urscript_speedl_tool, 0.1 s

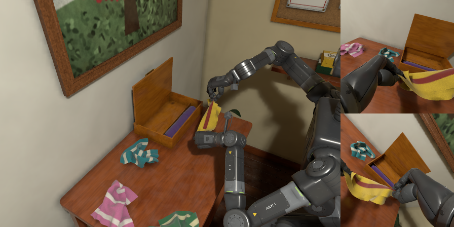R 210 695 1000, -3 99 16, -92 -9 37, 0, tips 15 34 125, 21 49 125, 4 48 126, -12 47 122, -28 49 109. L 145 816 861, -5 68 73, 100 3 3, 0, tips 13 -46 123, 24 -50 126, 4 -48 125, -12 -47 122, -28 -49 109. Camera 982, 0 62 78, 100 0 0

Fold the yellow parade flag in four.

speedl(in_tool([-0.004, -0.005, 0.034, 0.00, 0.33, 0.07]), a=5) # right
rq_move(255) # right
set_thumb([0.000, 0.000, 0.000]) # right
set_index([0.000, 0.000, 0.000]) # right
set_middle([0.000, 0.000, 0.000]) # right
set_ring([0.000, 0.000, 0.000]) # right
set_little([0.000, 0.000, 0.000]) # right
speedl(in_tool([0.019, -0.025, -0.070, -0.13, -0.46, 0.26]), a=5) # left
rq_move(255) # left
set_thumb([0.000, 0.000, 0.000]) # left
set_index([0.000, 0.000, 0.000]) # left
set_middle([0.000, 0.000, 0.000]) # left
set_ring([0.000, 0.000, 0.000]) # left
set_little([0.000, 0.000, 0.000]) # left
